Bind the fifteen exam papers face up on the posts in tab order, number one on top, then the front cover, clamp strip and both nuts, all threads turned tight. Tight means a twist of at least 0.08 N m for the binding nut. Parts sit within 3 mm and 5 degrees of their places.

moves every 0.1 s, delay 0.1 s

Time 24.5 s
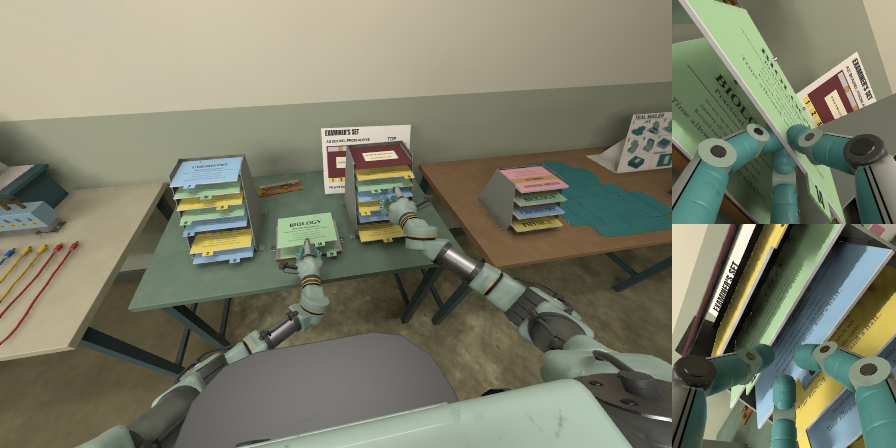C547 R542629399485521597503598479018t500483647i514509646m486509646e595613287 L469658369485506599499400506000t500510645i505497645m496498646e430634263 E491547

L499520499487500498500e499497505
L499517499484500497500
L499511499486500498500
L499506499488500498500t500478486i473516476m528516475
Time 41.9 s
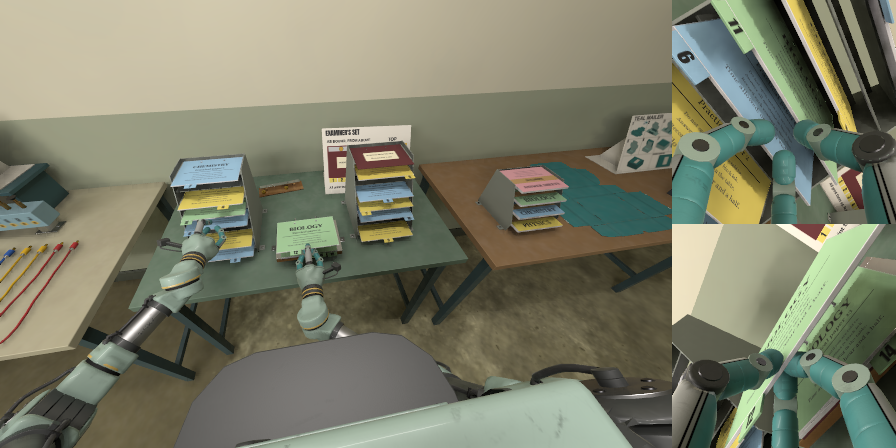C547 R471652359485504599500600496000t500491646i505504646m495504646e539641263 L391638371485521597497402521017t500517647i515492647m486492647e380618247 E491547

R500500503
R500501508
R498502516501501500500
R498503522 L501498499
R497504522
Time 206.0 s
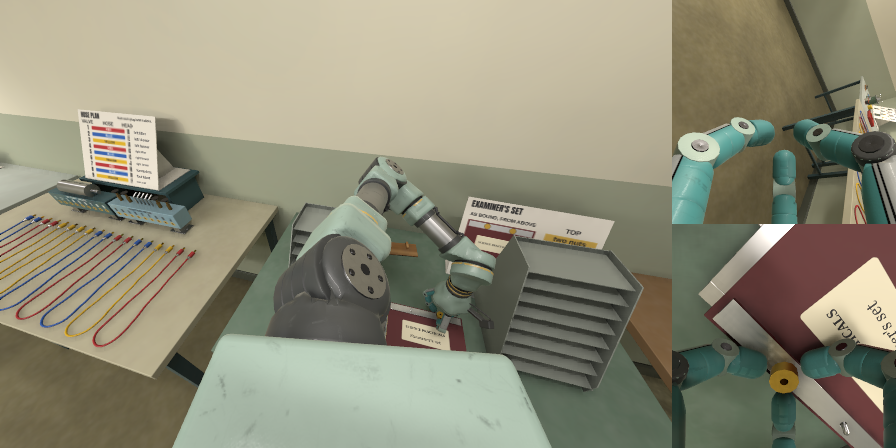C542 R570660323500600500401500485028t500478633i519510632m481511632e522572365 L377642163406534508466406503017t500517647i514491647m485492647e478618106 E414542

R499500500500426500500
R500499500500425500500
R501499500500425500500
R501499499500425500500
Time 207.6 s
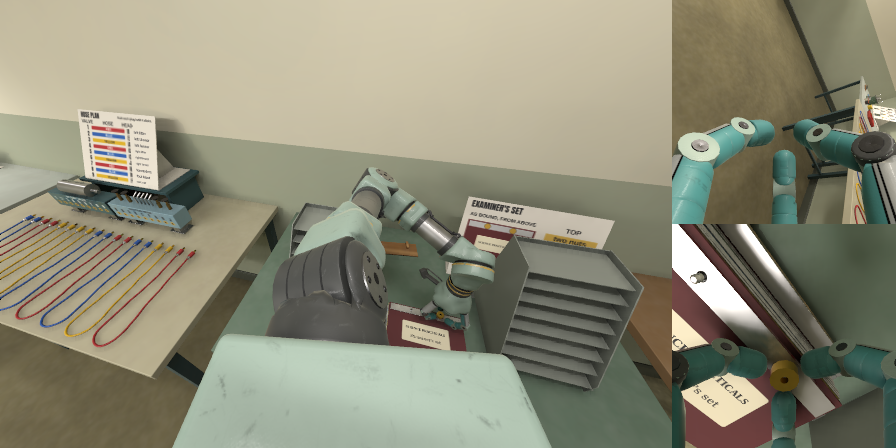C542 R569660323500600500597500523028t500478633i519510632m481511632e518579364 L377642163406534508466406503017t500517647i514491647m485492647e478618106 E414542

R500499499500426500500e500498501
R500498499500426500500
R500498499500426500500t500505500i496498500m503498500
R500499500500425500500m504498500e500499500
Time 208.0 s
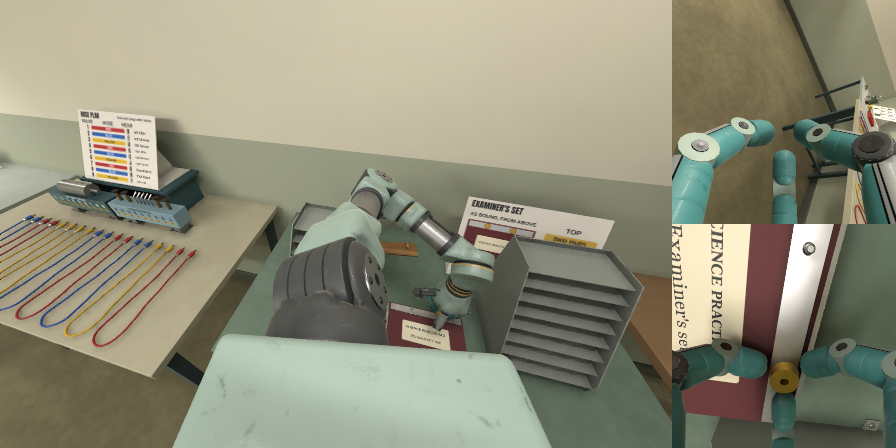C542 R569660323500600500558500581028t500478633i519510632m481511632e518579365 L377642163406534508466406503017t500517647i514491647m485492647e478618106 E414542

R500500500500429500500t500505500i496498500m504498500
R501499500500448500500t500504500i496498500m504498500
R501499500500470500500i496498500m504498500
Rt500498500i496498500m504498500
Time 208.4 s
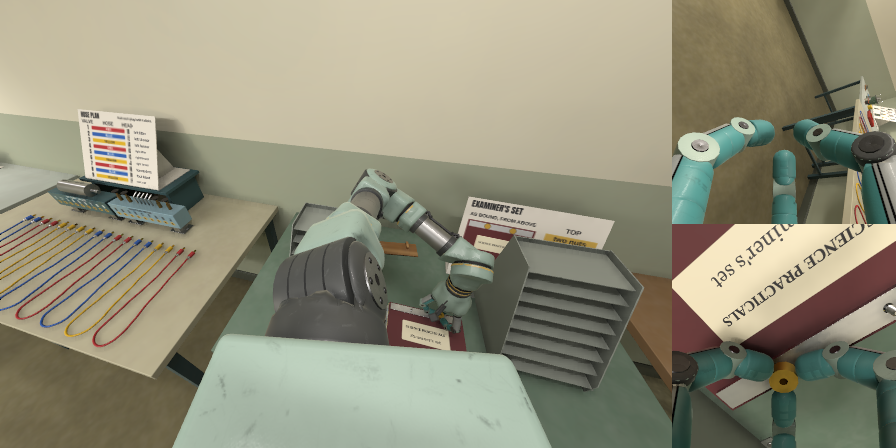C542 R569660323500600500477500597018t500484633i515508632m485509632e518579365 L377642163406534508466406503017t500517647i514491647m485492647e478618106 E414542

Rt500502498i497498498m503498498
Rt500507495i491494493m509495493
Rt500513492i485491488m515492488
R501499499500512500500t500513492i484491487m516492487
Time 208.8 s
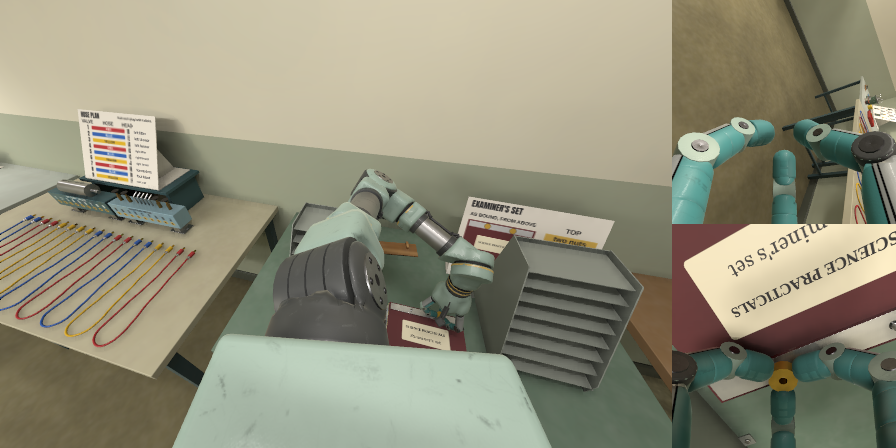C542 R569660323500600500467500594016t500483633i513508633m486507633e518579365 L377642163406534508466406503017t500517647i514491647m485492647e478618106 E414542

R501499499500534500500t500512492
R501498499500555500500
R500498500500569500500m515491488
R500498500500574500500
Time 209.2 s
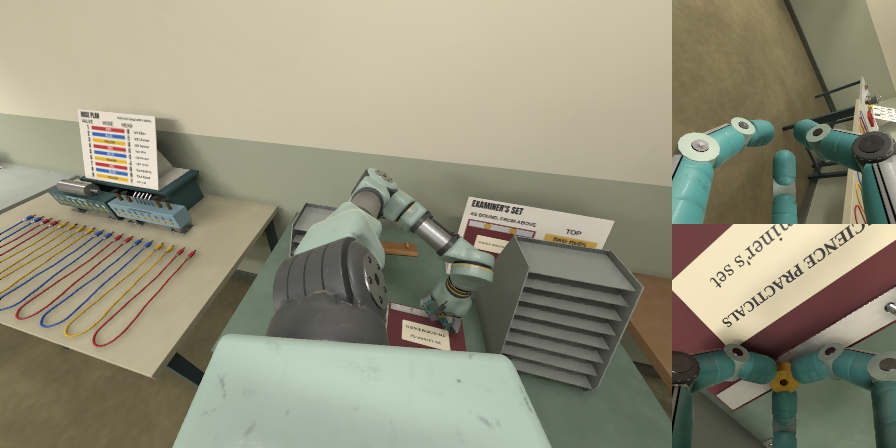C542 R569660323500600500493500600013t500486632i513507632m487508631e518579365 L377642163406534508466406503017t500517647i514491647m485492647e478618106 E414542

R500498500500576500500
R501498499500576500500
R501498499500576500500
R501498499500576500500
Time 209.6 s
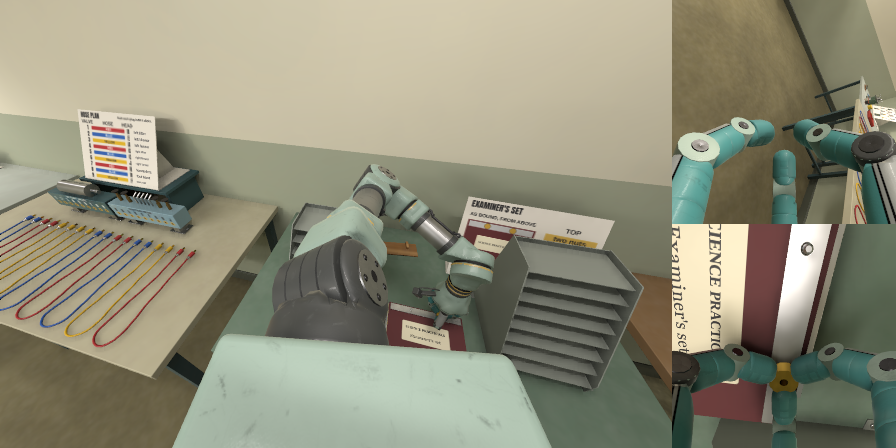C542 R569660323500600499567500574013t500486632i513507632m487508631e519576365 L377642163406534508466406503017t500517647i514491647m485492647e478618106 E414542

R501498499500576500500
R500498499500577500500
R500498499500577500500
R500498499500577500500
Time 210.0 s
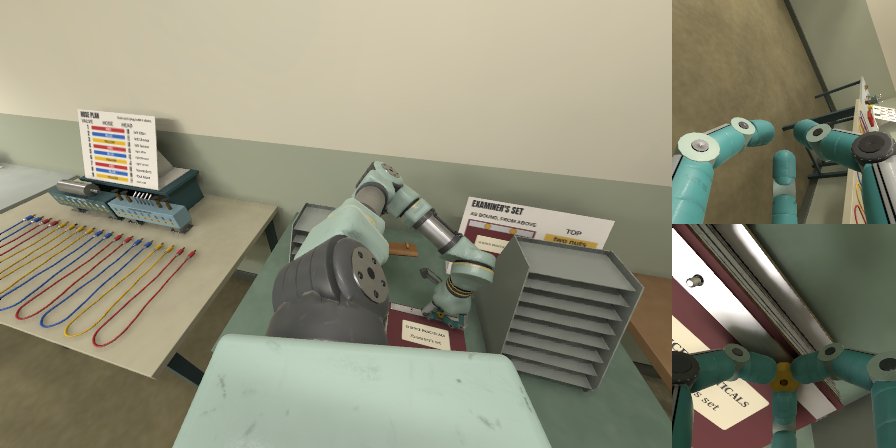C542 R569661323500600499600500501013t500486632i513507632m487508631e521574365 L377642163406534508466406503017t500517647i514491647m485492647e478618106 E414542

R500498499500576500500
R500498499500570500500
R500498499500559500500
R500498499500548500500
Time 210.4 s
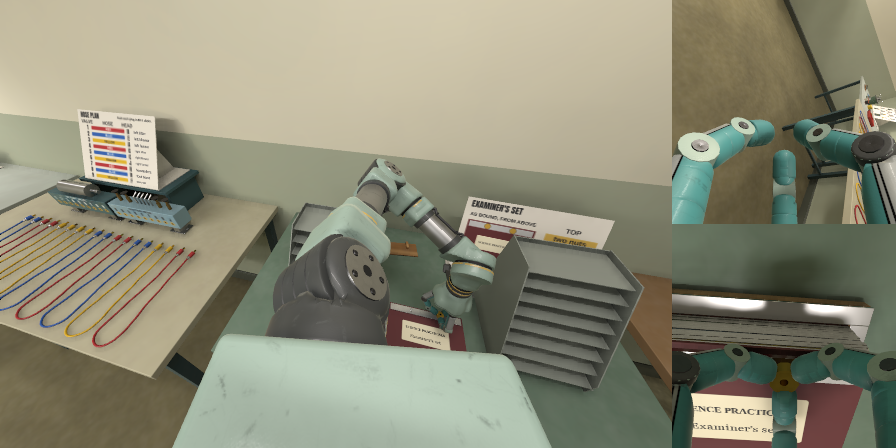C542 R569661323499600500569500427013t500486632i513507632m487508631e522573365 L377642163406534508466406503017t500517647i514491647m485492647e478618106 E414542

R500498499500541500500
R500498499500538500500e500500500
R500498499500537500500
R500498499500537500500e497504500
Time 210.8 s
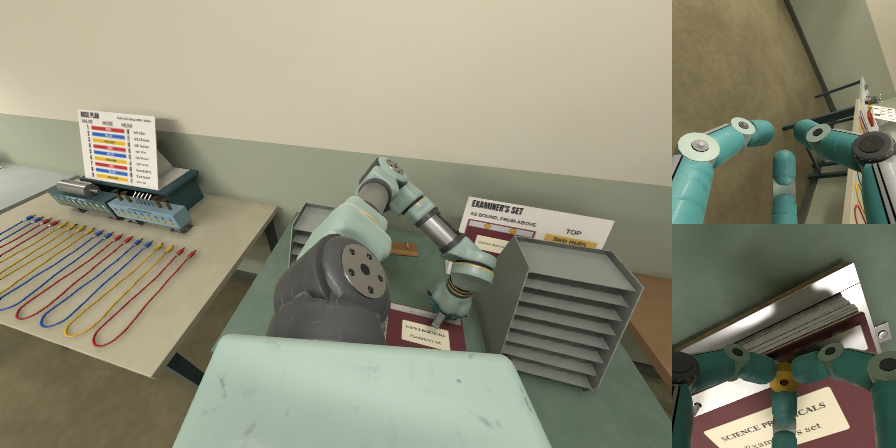C542 R569661323499600500525500403013t500486632i513507632m487508631e523572365 L377642163406534508466406503017t500517647i514491647m485492647e478618106 E414542

R500498499500537500500
R500498499500537500500
R500498499500537500500t500511493i484491487m514490488
R500498499500537500500
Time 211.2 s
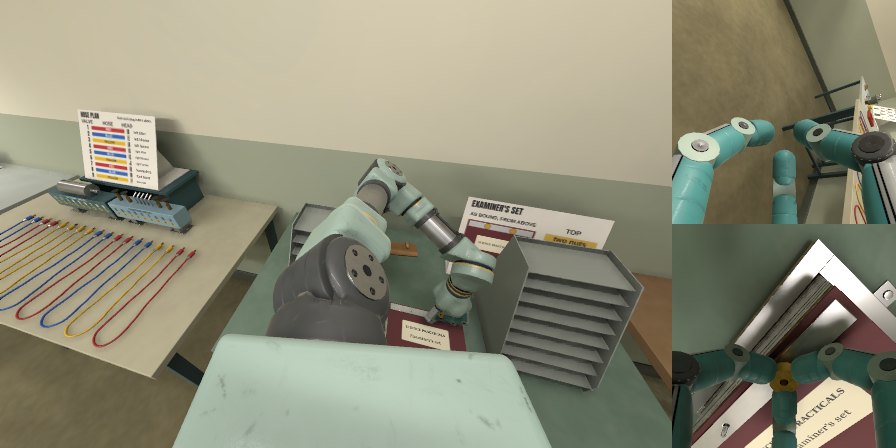C542 R569661323500600500485500401013t500486632i513507632m487508631e522573365 L377642163406534508466406503017t500517647i514491647m485492647e478618106 E414542

R500498499500537500500
R500498499500537500500
R500498499500537500500e497502501
R500498499500537500500
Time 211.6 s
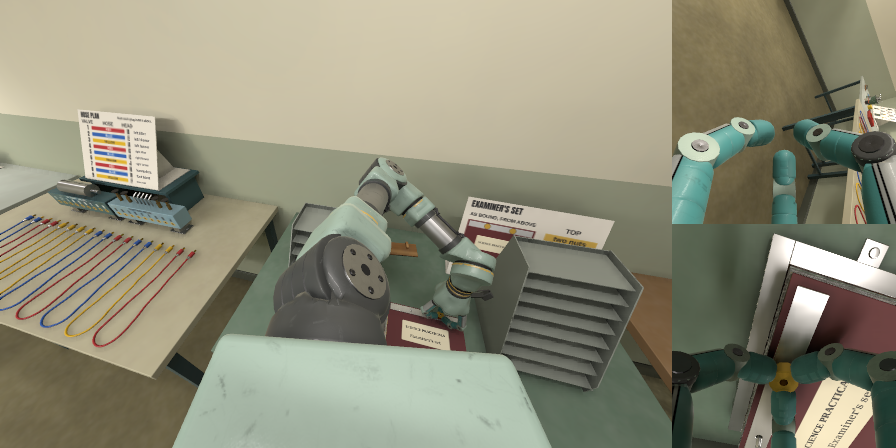C542 R569661323500600500452500412013t500486632i512507632m487507631e522572365 L377642163406534508466406503017t500517647i514491647m485492647e478618106 E414542

R500498499500537500500
R500498500500537500500
R500498500500537500500
R500498500500537500500
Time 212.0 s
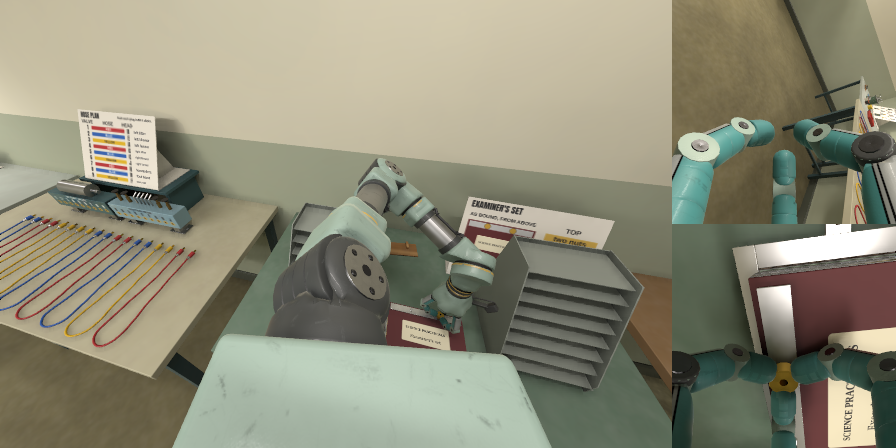C542 R569661322500600500418500442013t500486632i512507631m487507631e522572365 L377642163406534508466406503017t500517647i514491647m485492647e478618106 E414542

R500498500500537500500
R500498500500537500500
R500498500500537500500
R500498500500531500500
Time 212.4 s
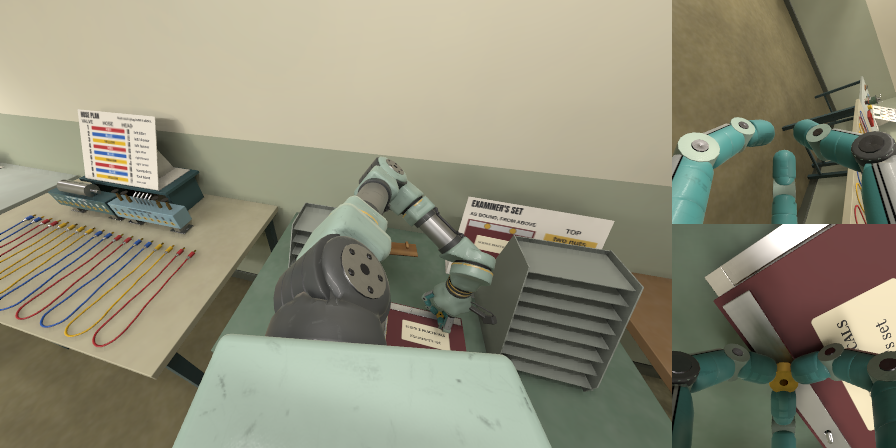C542 R569661323500600500402500479013t500486632i512507632m487507631e522572365 L377642163406534508466406503017t500517647i514491647m485492647e478618106 E414542

R500498500500520500500
R500497500500510500500
hold
hold
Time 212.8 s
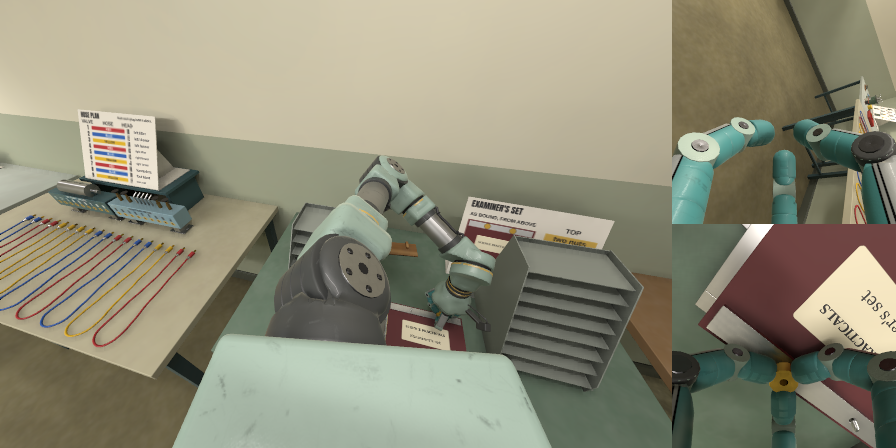C542 R569661323500600500400500506013t500486632i512507632m487507631e523571365 L377642163406534508466406503017t500517647i514491647m485492647e478618106 E414542

hold
Rt500508495i488492491m511493492
Rt500503498i496497497m504497497
Rt500499500i501500500m499500500
Rt500498500i501501500m498501500
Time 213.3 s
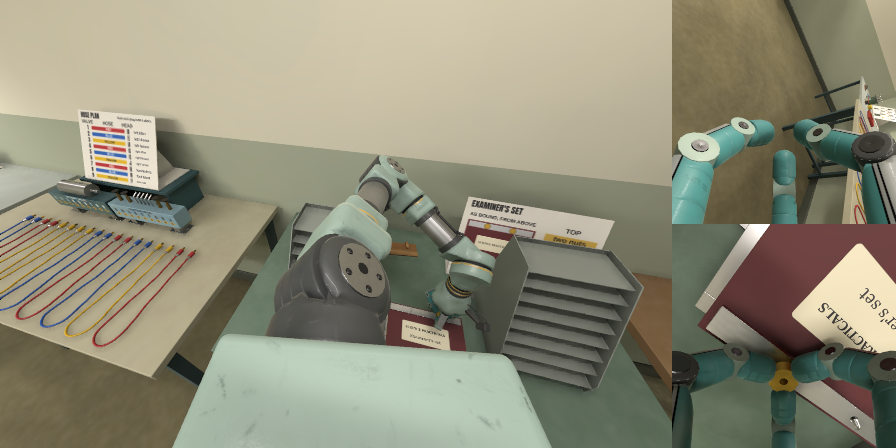C542 R569660323500600500400500507015t500485632i513507632m487507632e523571365 L377642163406534508466406503017t500517647i514491647m485492647e478618106 E414542

R500499499t500497499i502502499m497502499
Rt500496499i503502499m497502499
Rt500494500i506504500m495503500
hold
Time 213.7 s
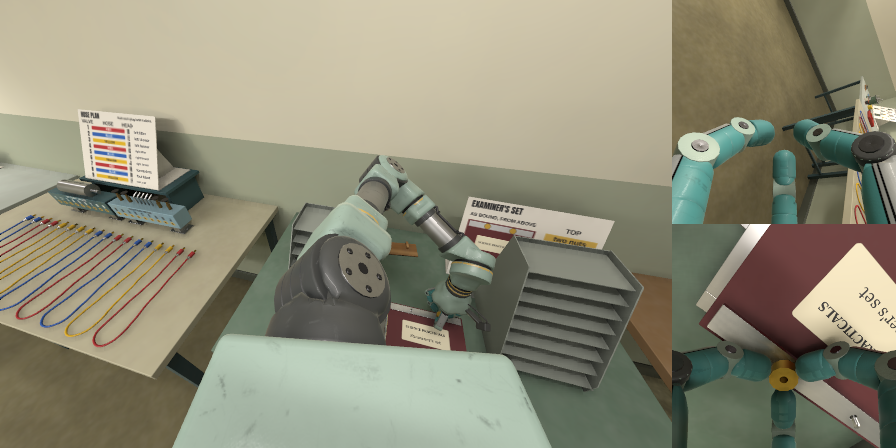C542 R569660323500600500400500507022t500481632i516509632m483509631e523571365 L377642163406534508466406503017t500517647i514491647m485492647e478618106 E414542

Ri503502501m497502501
hold
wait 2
R501499500500478500500
R501499500500455500500
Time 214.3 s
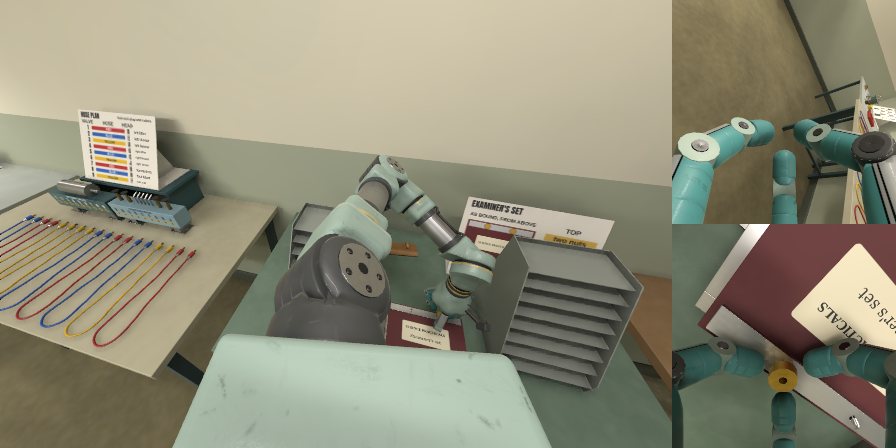C542 R569660323500600500400500507031t500476632i520512633m480511632e523571365 L377642163406534508466406503017t500517647i514491647m485492647e478618106 E414542

R501499500500436500500
R500499499500429500500e496507500
R500499499500428500500
R500499499500427500500
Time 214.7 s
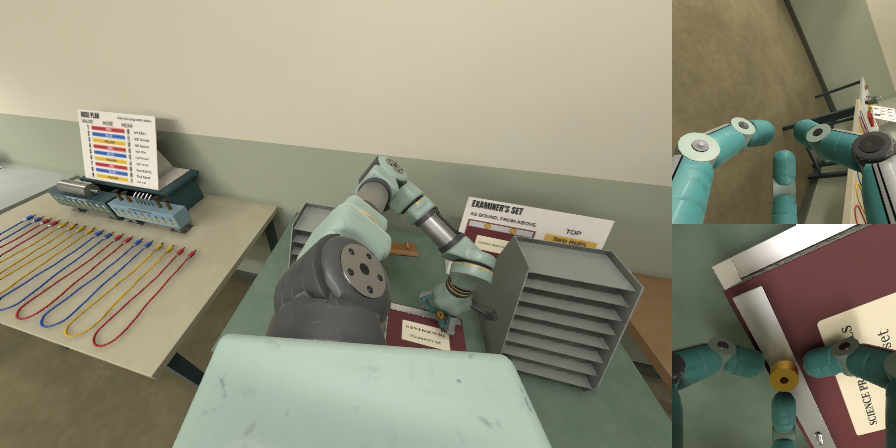C542 R569660323500600500411500454031t500476632i520512633m480511632e522572365 L377642163406534508466406503017t500517647i514491647m485492647e478618106 E414542

R501499499500427500500
R501499499500426500500
R501499499500426500500
R500499500500426500500t500505500i496498500m503498500
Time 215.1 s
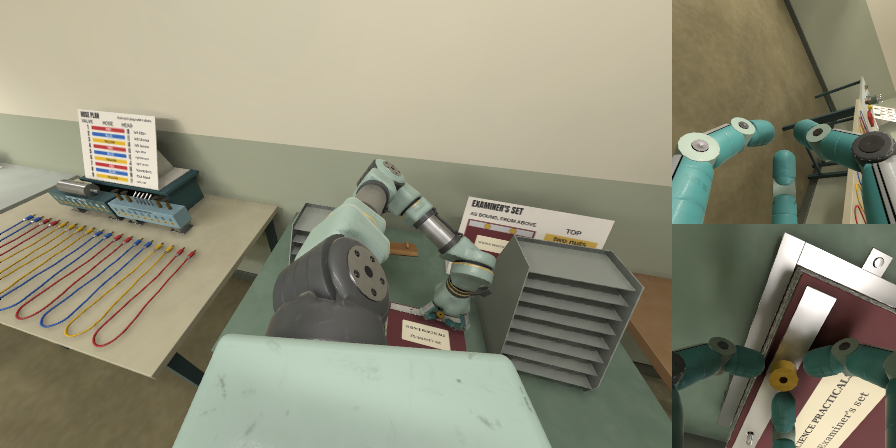C542 R569660323500600500471500404031t500476632i520512633m480511632e521573365 L377642163406534508466406503017t500517647i514491647m485492647e478618106 E414542

R500499500500426500500m504498500
R500499500500430501500t500505500i496497500
R500499500500449501500t500503500i496497500m504498500
R501499499500471500500t500503500i496497500m504498500
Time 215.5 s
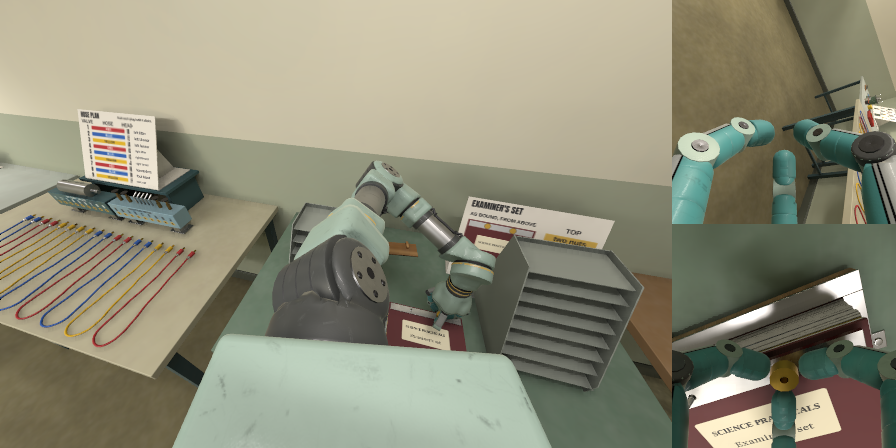C542 R569660323500600500548500412023t500481632i517510633m483510632e521574365 L377642163406534508466406503017t500517647i514491647m485492647e478618106 E414542

R501499499500488500500t500503500i495498500m504498500
Rt500504500i500500499m502499500
Rt500502498i495497496m504498497
Rt500508494i487492490m512493491
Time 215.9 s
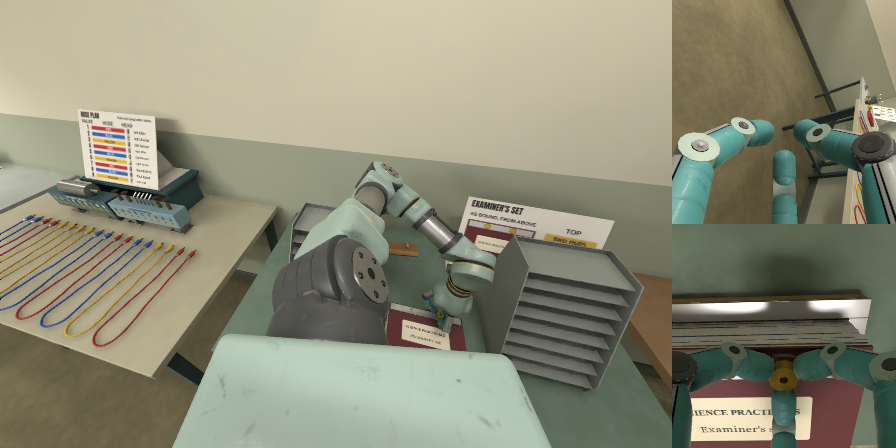C542 R569660323500600500569500427017t500483633i514508634m486508633e521575365 L377642163406534508466406503017t500517647i514491647m485492647e478618106 E414542

R501499499500506500500t500512490i481489484m518490485
R500499499501515500500t500509493i485492488m514492489
R500499499501525500500t500509494i486492489e498501501
R500498499500532500500
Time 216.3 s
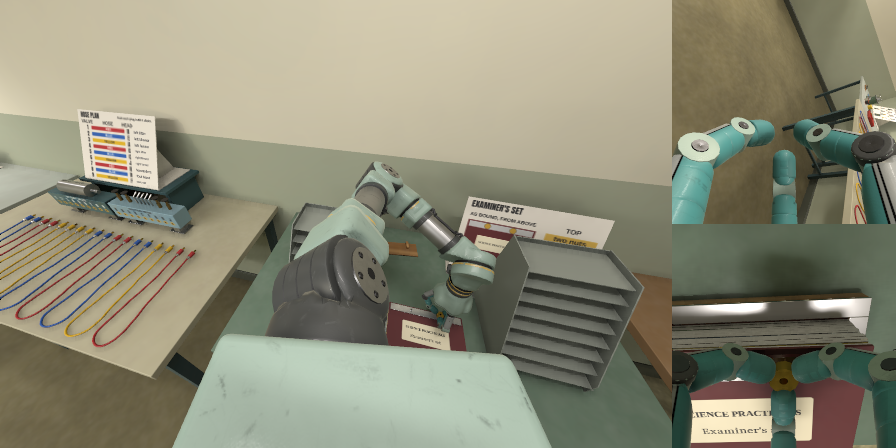C542 R569660323500600500565500424015t500485631i513507632m487507632e521575365 L377642163406534508466406503017t500517647i514491647m485492647e478618106 E414542

R500498499500536500500
R500499499500537500500
R500499499500538500500
R500498499500538500500i483494489m513490490
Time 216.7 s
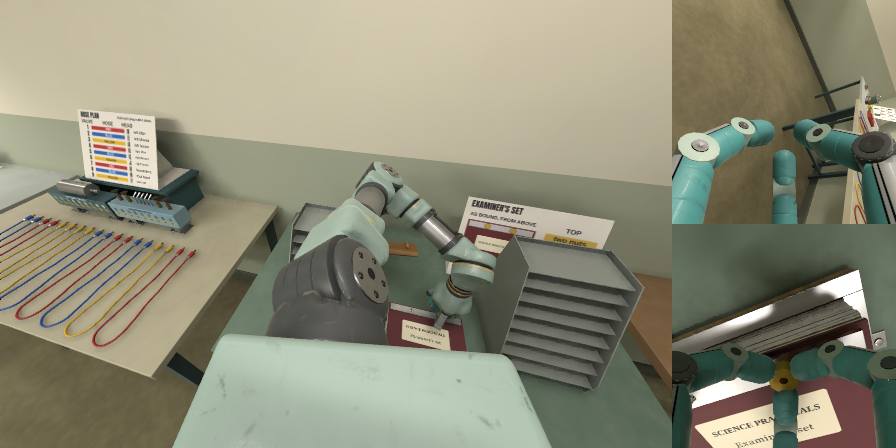C542 R569660323500600500534500406015t500485632i514505632m488509631e521575365 L377642163406534508466406503017t500517647i514491647m485492647e478618106 E414542

R500498500500538500500
R500498500500538500500
R500498500500538500500t500512492i481495486m514488487
R500499500500538500500t500513491i478494484m516486485
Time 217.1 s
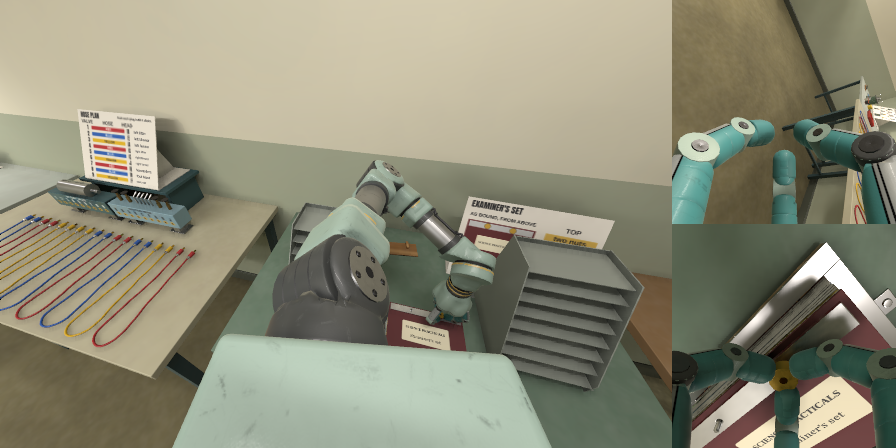C542 R569660323500600500494500400015t500485632i515505632m488510632e521574365 L377642163406534508466406503017t500517647i514491647m485492647e478618106 E414542

R500499499500534500500t500514490i477494483m516485484
R500499499500527500500m516484484
R500499499500494500500
Ri476497482m515482483
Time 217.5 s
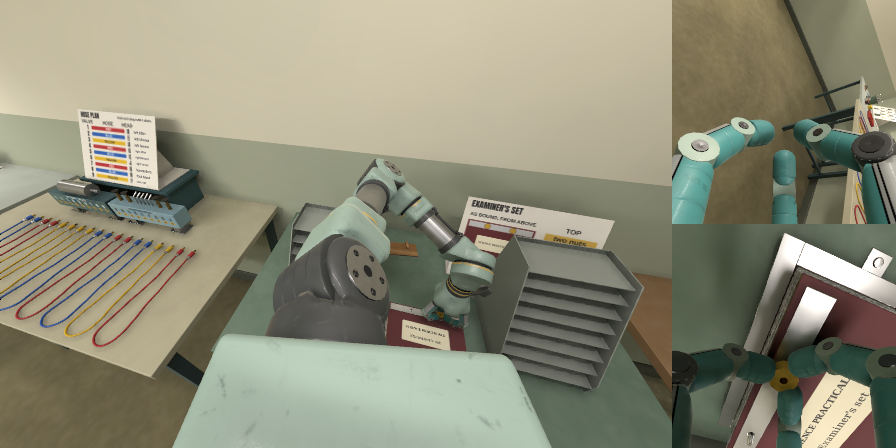C542 R569660323500600500458500409015t500485632i515503632m489512632e522573365 L377642163406534508466406503017t500517647i514491647m485492647e478618106 E414542

hold
hold
Ri477497483m516482483
R499499500500502500500
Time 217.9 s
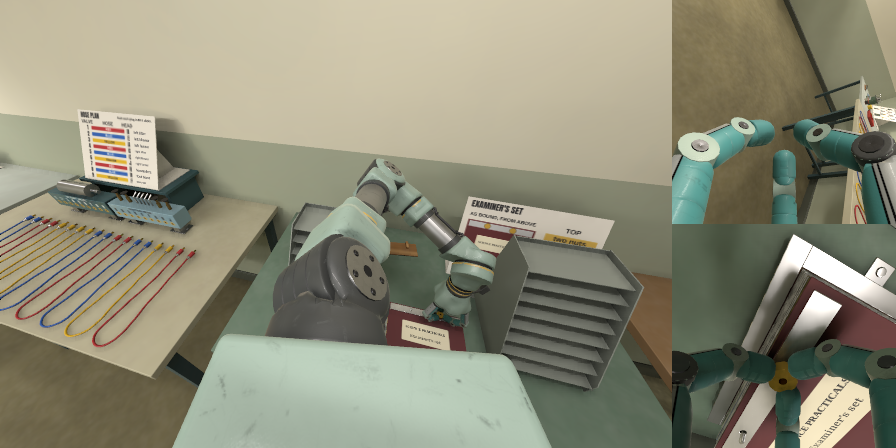C542 R569660323500600500469500405015t500485632i514504632m488511632e521573365 L377642163406534508466406503017t500517647i514491647m485492647e478618106 E414542

R499499500500508500500m516481483
R499499500500513500500
R499499500501512500500i476498482m515480482
hold
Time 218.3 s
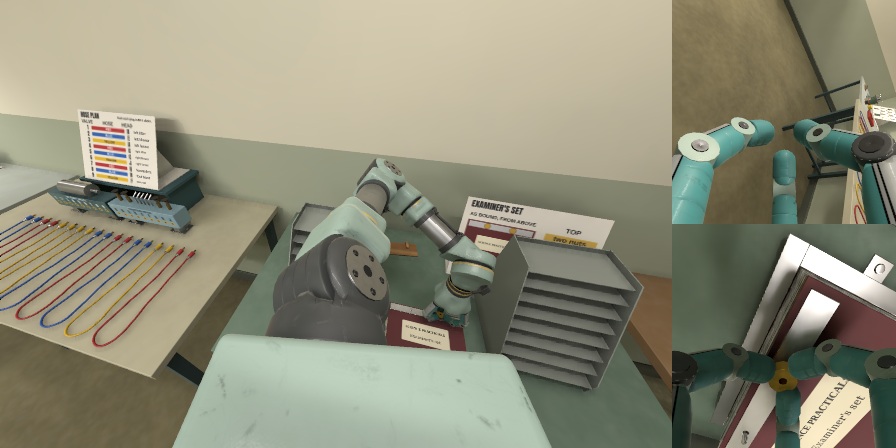C542 R569660323500600500464499407015t500485632i514504632m488511632e522573365 L377642163406534508466406503017t500517647i514491647m485492647e478618106 E414542

hold
hold
Ri476500483m514478482
Rt500513491i478497484m515481483
Rt500506496i489500494m507490494
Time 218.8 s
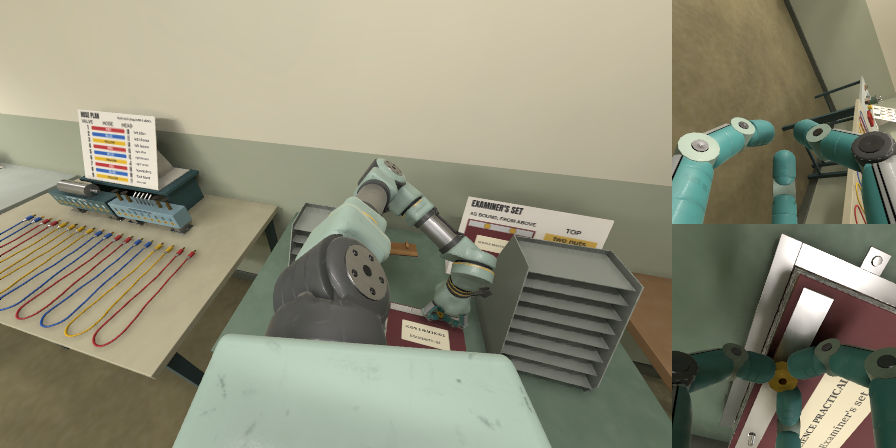C542 R569660323500600500459500409015t500484632i514503632m488511632e522573365 L377642163406534508466406503017t500517647i514491647m485492647e478618106 E414542

Rt500499500i500500501m500500501
Rt500498500i501501500m499501500
Rt500497500i503502500m497502500
Rt500496500i503503500m496502500
Rt500494500i506506499m494502500
Ri505507499m494500500
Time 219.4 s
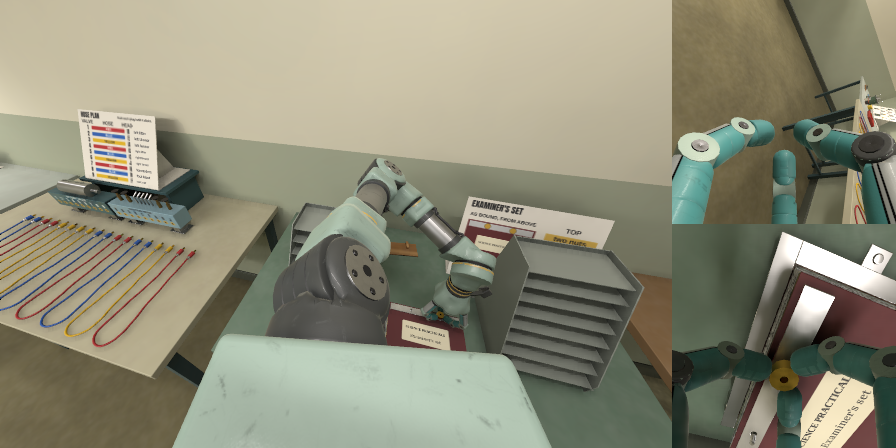C542 R569660323500600500458500409021t500481632i517505633m486513632e522573365 L377642163406534508466406503017t500517647i514491647m485492647e478618106 E414542

Ri503505500
Ri500503500m497499500
hold
Ri499501500m499499500
hold
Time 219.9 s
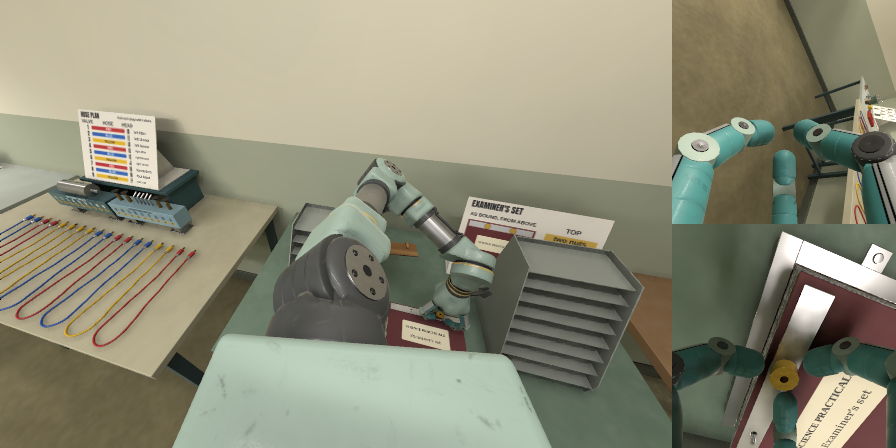C542 R569660323500600500458500409032t500476632i521512632m480512632e522573365 L377642163406534508466406503017t500517647i514491647m485492647e478618106 E414542

hold
R501495500
R500489501500496500500
R498483508500477500500
R494481518500454500500
R488486532500436500500
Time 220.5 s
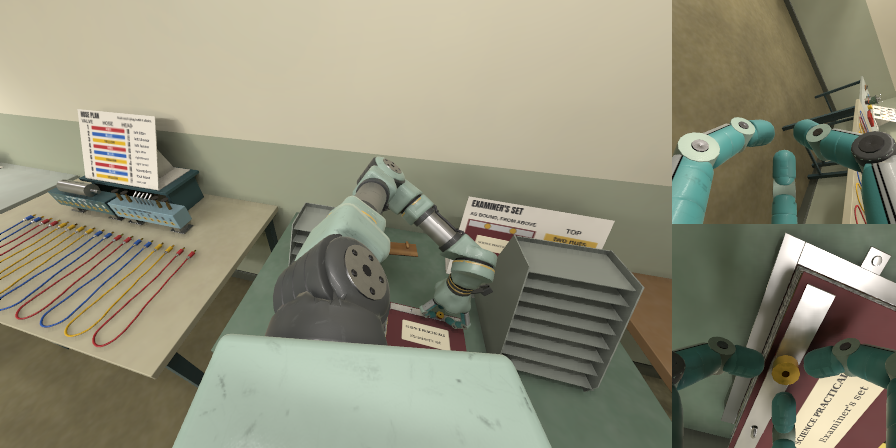C542 R569658323500600500463500407032t500476632i520512632m479512632e521571365 L377642163406534508466406503017t500517647i514491647m485492647e478618106 E414542

R483493544500431500500
R479500553500446500500
R476506558500465500500
R475510560
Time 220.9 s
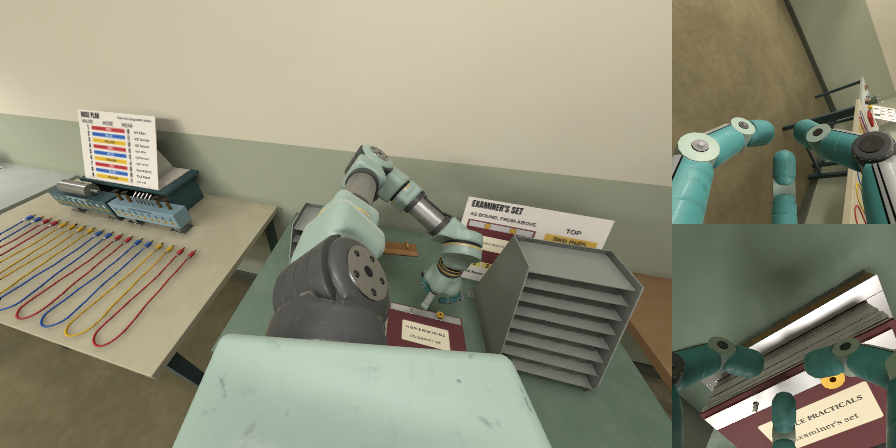C542 R565655335500600500529500404032t500476632i520512632m479512632e513565369 L377642163406534508466406503017t500517647i514491647m485492647e478618106 E414542

R475512561
R475512561
R475513561
R474513560
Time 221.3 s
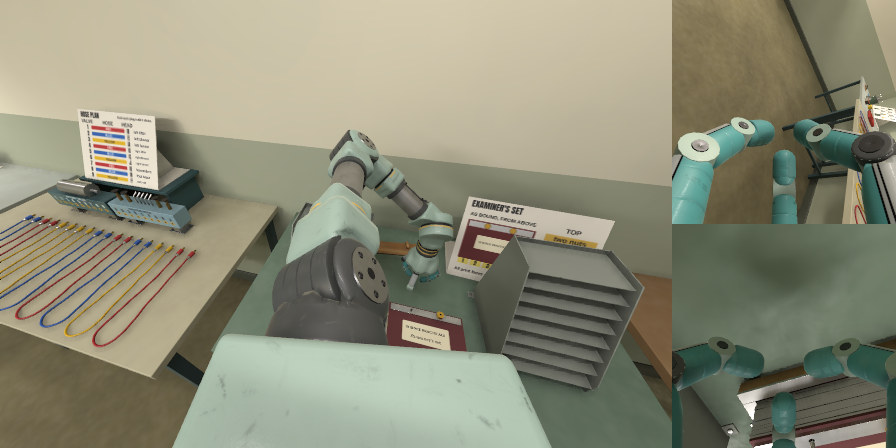C542 R557659354500600500543500410032t500476632i520512632m479512632e504557371 L377642163406534508466406503017t500517647i514491647m485492647e478618106 E414542

R474513560
R474512560
R475512560
R475512560
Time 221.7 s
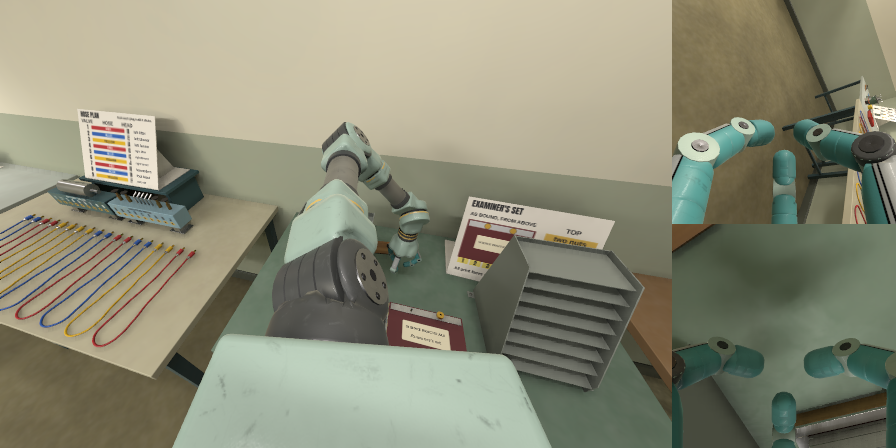C542 R549663373500600500543500410032t500476632i520512632m479512632e501554371 L377642163406534508466406503017t500517647i514491647m485492647e478618106 E414542

R475512559
R475511555
R475510550
R475509542
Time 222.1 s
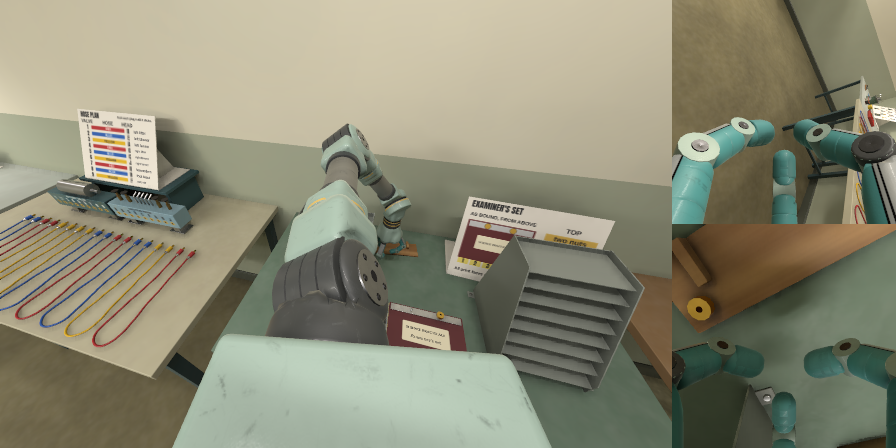C542 R541668392500600500543500410032t500476632i520512632m479512632e501556371 L377642163406534508466406503017t500517647i514491647m485492647e478618106 E414542

R477508534
R481505525
R486503518
R492501510
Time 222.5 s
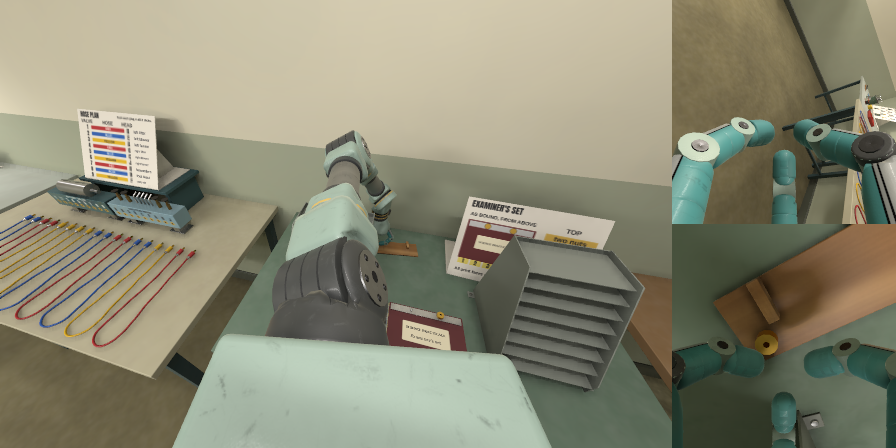C542 R534671405500600500543500410032t500476632i520512632m479512632e502559371 L377642163406534508466406503017t500517647i514491647m485492647e478618105 E414542

hold
hold
hold
hold
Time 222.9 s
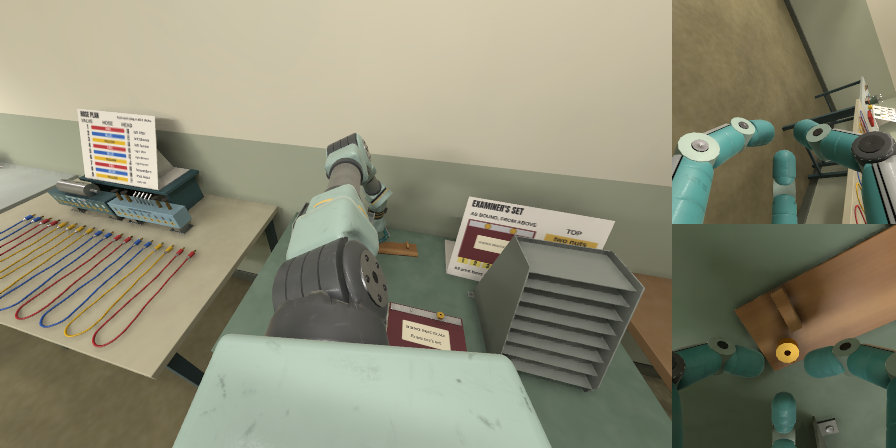C542 R531671407500600500543500410032t500476632i520512632m479512632e502560371 L377642163406534508466406503017t500517647i514491647m485492647e478618105 E414542

hold
hold
R501498498
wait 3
R502504498
R502511498
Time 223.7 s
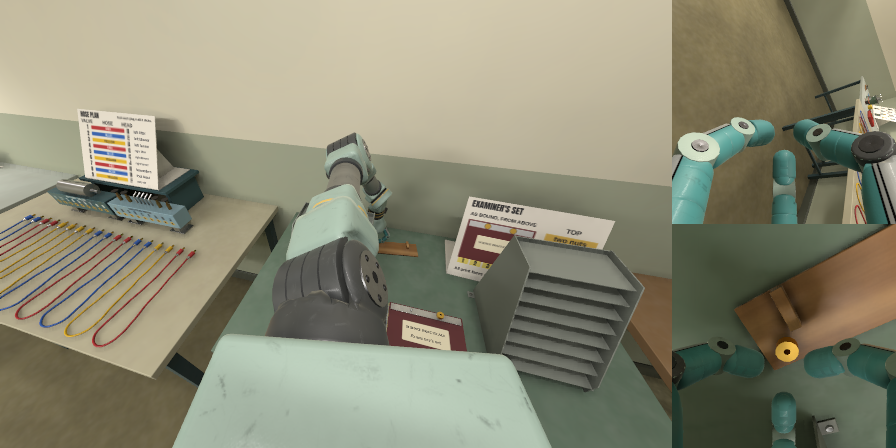C542 R531671407500600500543500410032t500476632i520512632m479512632e502560371 L377642163406534508466406503017t500517647i514491647m485492647e478618105 E414542

R503519498
R502522498
R502520498
R501514499t500504500i497498500m503498500
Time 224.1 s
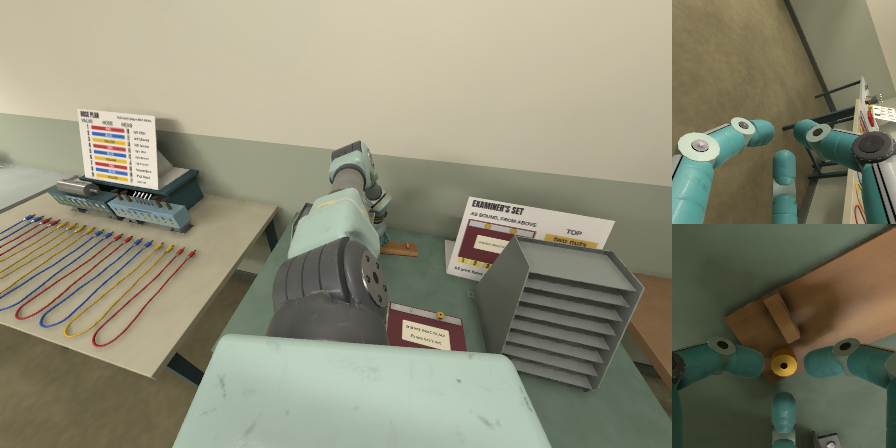C542 R532677407500600500543500410032t500476632i520512632m479512632e505564370 L377642163406534508466406503017t500517647i514491647m485492647e478618105 E414542

R501508499t500505500i496498500m504498500
Ri496498500m504498500
Rt500503500i496498500m504498500
Rt500503500i496497500m504498500
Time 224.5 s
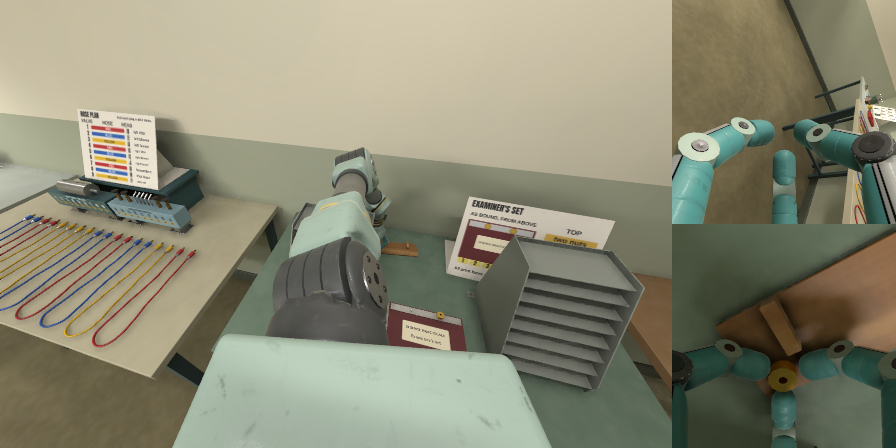C542 R532680407500600500543500410023t500481632i517510632m483510632e506567369 L377642163406534508466406503017t500517647i514491647m485492647e478618105 E414542

Rm504498500
Rt500503500i496497500m504498500
Rt500499500i500499500m500499500
Rt500501499i497499498m502498498
Rt500503498i495497496m505497496
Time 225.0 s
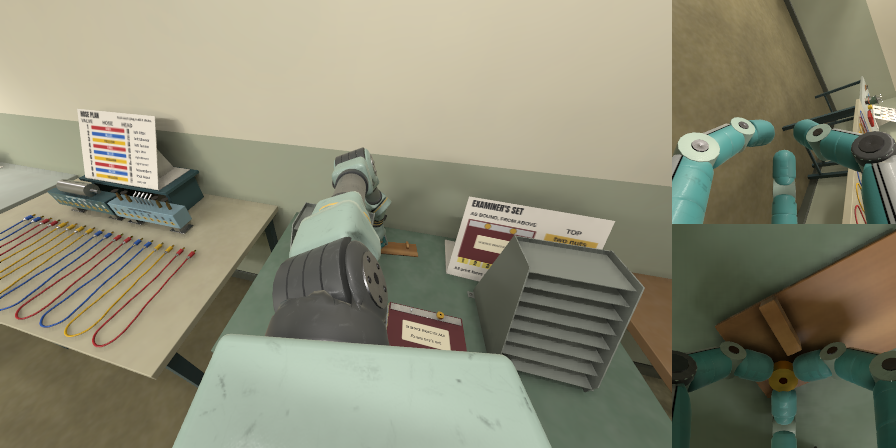C542 R532680407500600500543500410017t500482633i514508633m486508633e506567369 L377642163406534508466406503017t500517647i514491647m485492647e478618106 E414542

R501498499t500505497i493496495m507496495
R501494499m507497496
R501488498
R504480495m506497497
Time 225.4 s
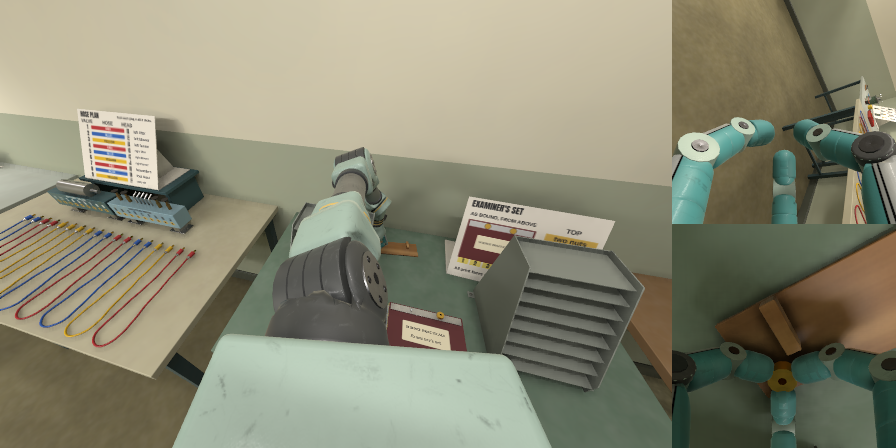C542 R532680407500600500543500409015t500483632i513507631m487507632e506567369 L377642163406534508466406503017t500517647i514491647m485492647e478618105 E414542

R508474490
R514472483
R519472476
R521474466
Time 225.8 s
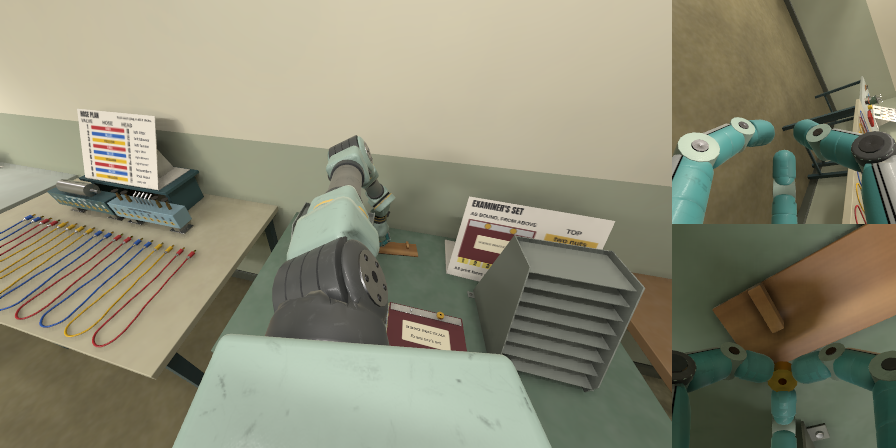C542 R534673404500600500543500410015t500483632i513507631m487507632e503561370 L377642163406534508466406503017t500517647i514491647m485492647e478618105 E414542

R522475458
R520476449
R517477442500497500500
R514479442500482500500
